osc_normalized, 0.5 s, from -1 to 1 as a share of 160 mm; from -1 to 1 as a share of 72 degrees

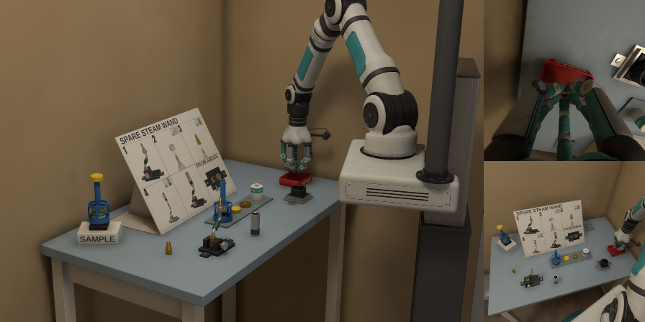R 370 -414 57, 0 0 -100, 80 61 0, 11, tips 0 -15 146, 15 -5 146, 8 11 147, -7 10 147, -12 -5 147. Base. Camera 10 1860 814, 22 -93 -31, -97 -24 1

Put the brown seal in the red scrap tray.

[0.002, -0.004, -0.166, 0.001, 0.001, -0.011, 1.00, 0.000, 0.000, 0.000, 0.000, 0.000, 0.000, 0.000, 0.000, 0.000, 0.000, 0.000, 0.000, 0.000, 0.000, 0.000, 0.000, 0.000, 0.000]
